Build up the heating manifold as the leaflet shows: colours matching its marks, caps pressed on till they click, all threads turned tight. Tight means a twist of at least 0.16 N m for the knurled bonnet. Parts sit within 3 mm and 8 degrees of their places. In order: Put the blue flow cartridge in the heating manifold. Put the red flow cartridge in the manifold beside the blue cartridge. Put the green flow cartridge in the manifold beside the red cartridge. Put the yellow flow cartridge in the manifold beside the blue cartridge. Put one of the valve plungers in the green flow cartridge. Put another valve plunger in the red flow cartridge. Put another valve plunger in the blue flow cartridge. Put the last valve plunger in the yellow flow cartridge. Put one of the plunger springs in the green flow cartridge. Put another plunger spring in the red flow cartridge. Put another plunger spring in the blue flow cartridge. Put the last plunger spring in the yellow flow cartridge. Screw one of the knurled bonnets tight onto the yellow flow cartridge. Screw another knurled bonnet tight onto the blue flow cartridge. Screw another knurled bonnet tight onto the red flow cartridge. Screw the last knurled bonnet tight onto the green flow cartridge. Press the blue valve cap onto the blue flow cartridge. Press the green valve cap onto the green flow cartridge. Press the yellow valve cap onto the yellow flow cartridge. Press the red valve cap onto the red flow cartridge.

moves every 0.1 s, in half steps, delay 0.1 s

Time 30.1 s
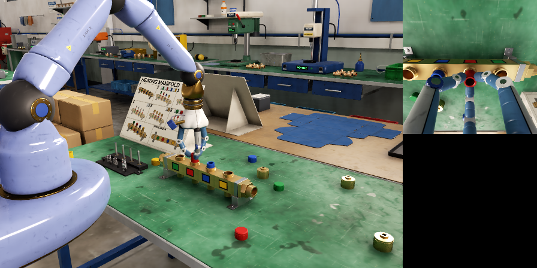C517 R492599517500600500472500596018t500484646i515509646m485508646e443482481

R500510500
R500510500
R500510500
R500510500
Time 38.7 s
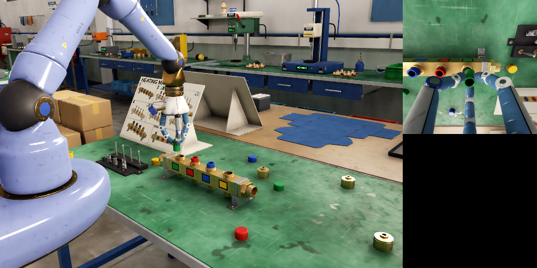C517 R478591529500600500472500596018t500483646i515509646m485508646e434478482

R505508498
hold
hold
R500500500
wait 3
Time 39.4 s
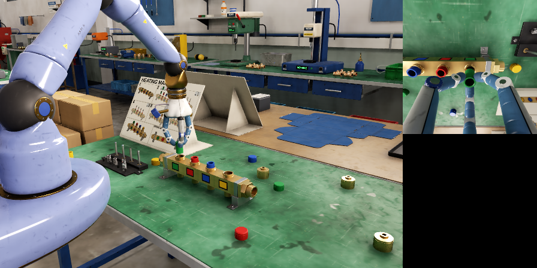C517 R479593529500600500472500596018t500483646i515509646m485508646e435479483

R500502500
R501504503
R501508503
R499510502
R500510500
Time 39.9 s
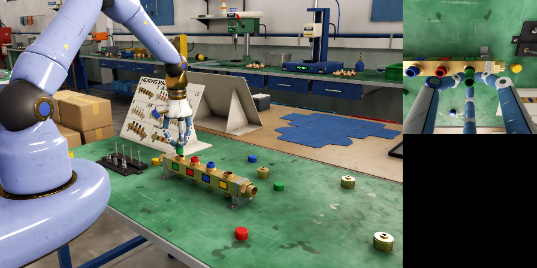C517 R479594529500600500472500596018t500483646i515509646m485508646e435480484

R500510500
R500510500
R500510500
R501510498
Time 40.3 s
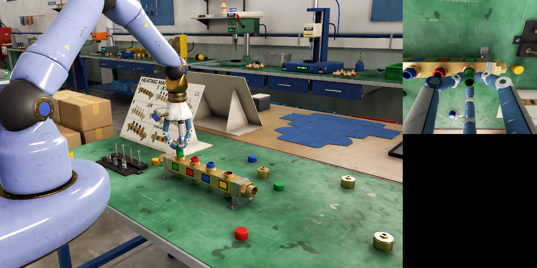C517 R479596529500600500472500596018t500483646i515509646m485508646e436481485

R500508500
R500508500
R500510500
R500510500
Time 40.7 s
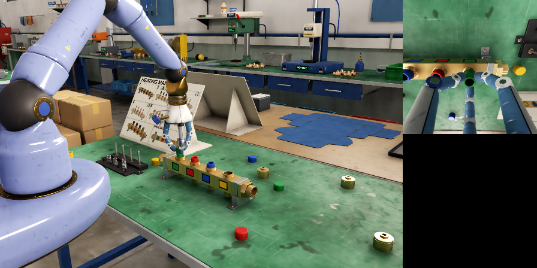C517 R479598529500600500472500596018t500483646i515509646m485508646e437482485

R500510500
R500510500
R500510500
R500510500e496506507
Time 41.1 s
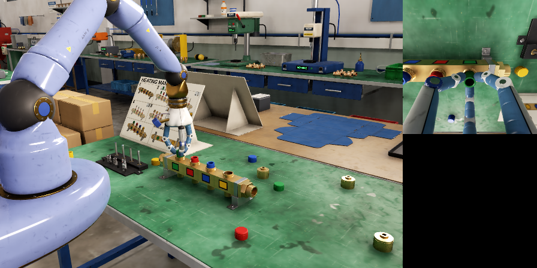C517 R479600529500600500472500596018t500483646i515509646m485508646e437483486

R498510499
R498508499
R501498498t500510495i488493494m512494494
Ri489493494
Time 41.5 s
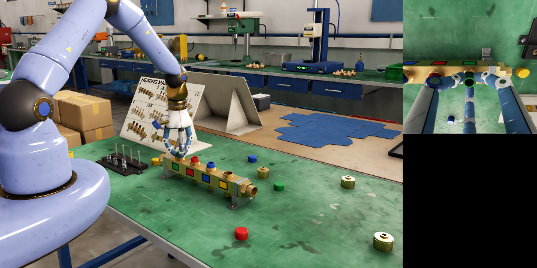C517 R479602530500600500472500596018t500482646i514508645m485508646e437484487

R500500500
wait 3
R501498498t500505498i493496497m507496497
Rt500501500i499500500m501500500
R500496500t500499500i501500500m499500500
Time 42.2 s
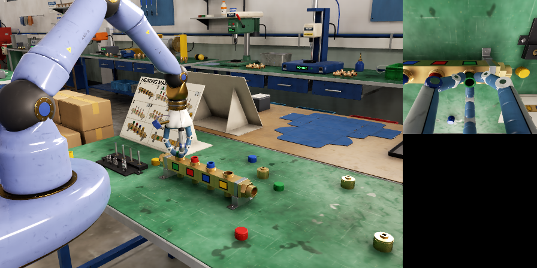C517 R479602529500600500472500596018t500483646i515509646m485509646e437484487

R500494500t500499500i501500500m499501500
R500486500t500498499i501501499m498501499
R497474501t500498499i502501499
R485460506t500493500i506503500m494503500
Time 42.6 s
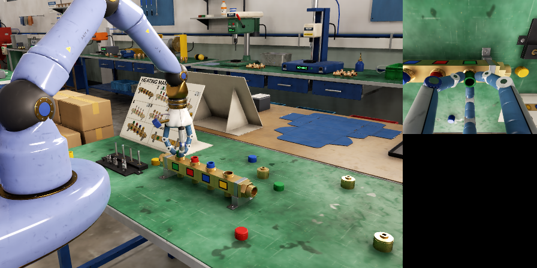C517 R479600529500600500472500596023t500481646i516510646m483510646e437483486

R468454512t500494501i506503501
R442464523
R420480534t500498501m498502501
R406496540i502501500
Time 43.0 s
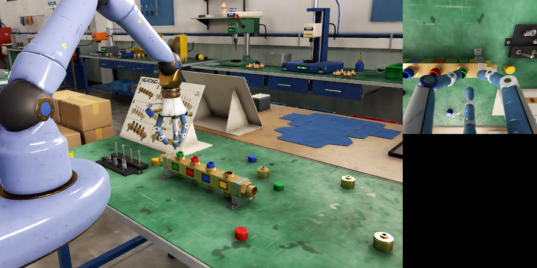C517 R472592532500600500472500596035t500474646i522512646m478512646e431478484

R400506541i501501500
R397510542
R399510543
R399508543
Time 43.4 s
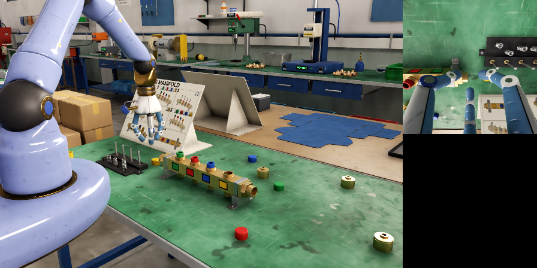C517 R451592541500600500472500596037t500473647i523513646m477514647e420478487

R397510542e447514519
R398510540e445516518
R400510541
R400510541
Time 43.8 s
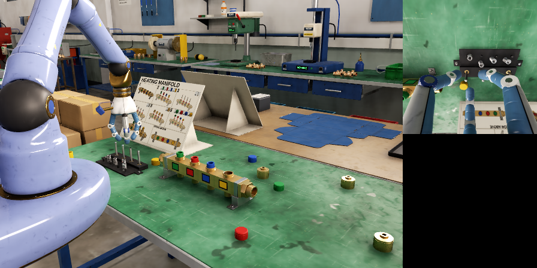C517 R429594550500600500472500596037t500473647i523514646m477514647e409481490

R398510540
R398510540
R400510541
R399510543
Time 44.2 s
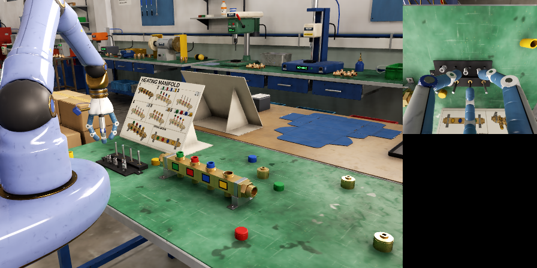C517 R407597559500600499472501596037t500473647i523514646m477514647e398486494

R397510542
R398510540
R404512539
R417522535e459554516
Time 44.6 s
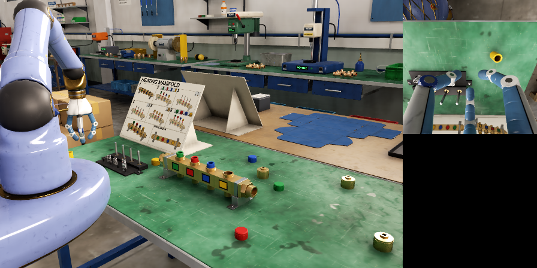C517 R384599569501600499473501596037t500473647i523514646m477514647e388496499

R433532527e464556517
R462534516
R485530508
R496520503
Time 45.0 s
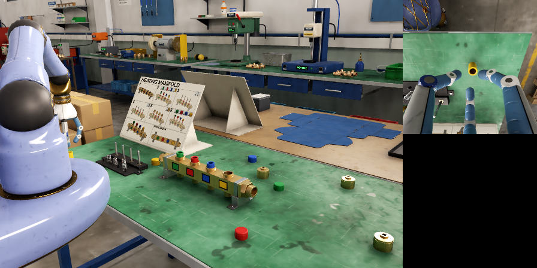C517 R370605575501600499473501596037t500473647i523514646m477514647e381507502

R500510500
R500504500
hold
hold
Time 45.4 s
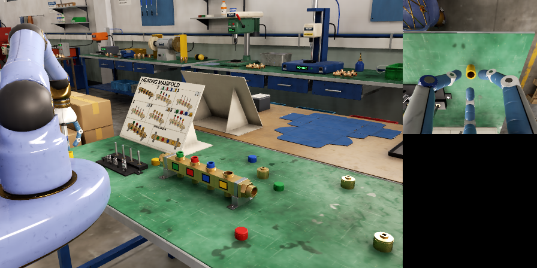C517 R369608575500600500473500596037t500473647i523514646m477514647e381509503

hold
R501514503t500505500i496498500m505497500
R502526505
R502532505500498500500t500505500i496497500m505497500
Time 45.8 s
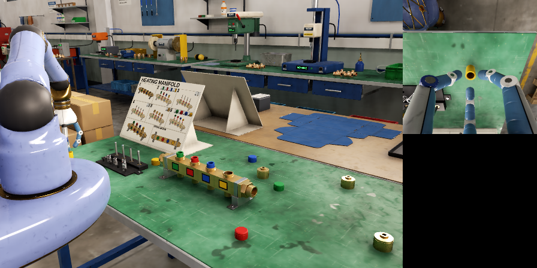C517 R369610576500600500472500596033t500476647i521513646m479513647e381510504

R501530503t500505500i496497500m505497500
R500522500t500505500i496497500m505497500
R499510502t500505500i496498500m505497500
Rt500501500i496498500m505496500
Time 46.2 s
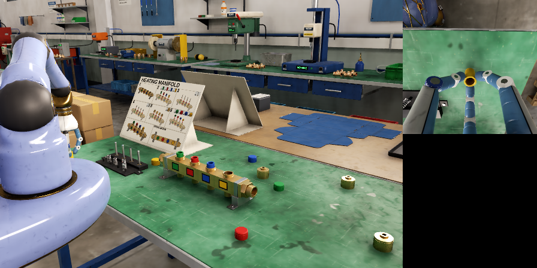C517 R369615576500600500472500596021t500482647i517510647m485509647e381515505

Rt500503498i496498498m505497497
Rt500509496i490495495m511494494
Rt500514493i485492491m516491490
Rt500514493i485491491m516491490
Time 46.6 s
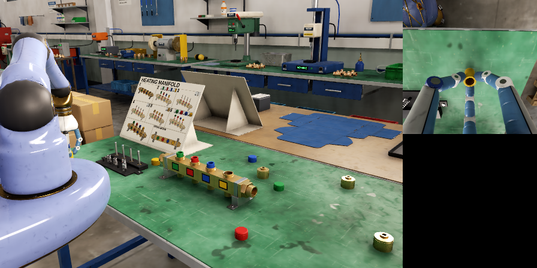C517 R369616576500600500472500596018t500483647i516509646m486508647e381515505

R501498498t500513494
R506490497
R512480495
R526472485t500509496i490494495m511493494
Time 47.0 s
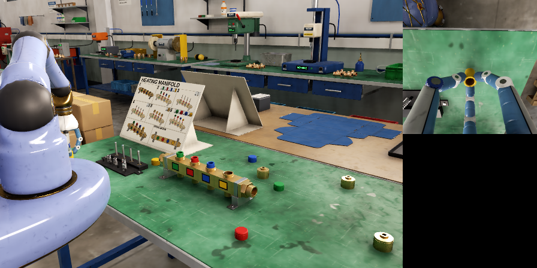C517 R370614576500600500472500596018t500483646i515508646m487508646e381514505

R546470475
R566472463
R581476455t500510496i488493494m512492493
R590480451t500511495i487493493m513492492
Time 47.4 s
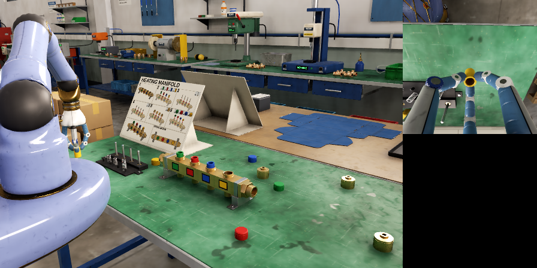C517 R381609570500600501472499596018t500483646i516509646m486508646e385503502

R595482447t500512494i485492492m515491491
R596480445t500513494i485491492m515490491
R595480447e540456476
R596482445
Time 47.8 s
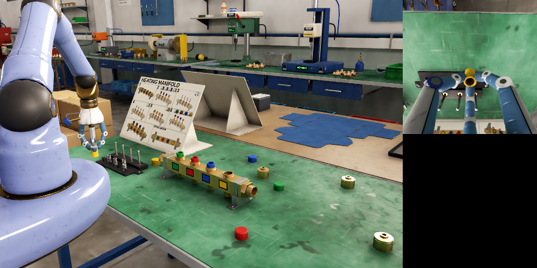C517 R402605558500600501471499596018t500483646i516509646m486508646e395490497

R595482447
R598480446
R598482446
R595482447
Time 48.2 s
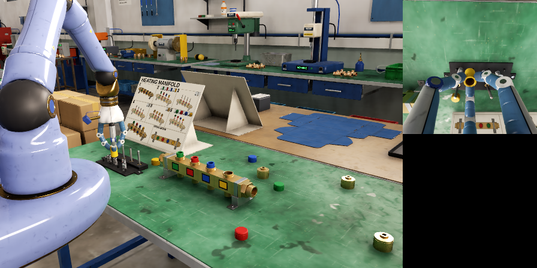C517 R423601546500600501471499596018t500483646i516508646m486508646e406482491

R595482447
R596482445
R596482445
R594482449e538486475
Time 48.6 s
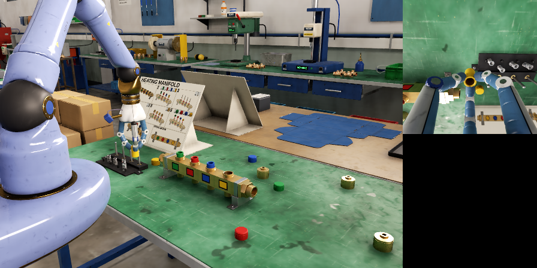C517 R444597534500600500471499596018t500483646i516508646m486508646e417476485

R594482449e537488477
R595482447e541490475
R595482447e543494476
R597482448e543496476
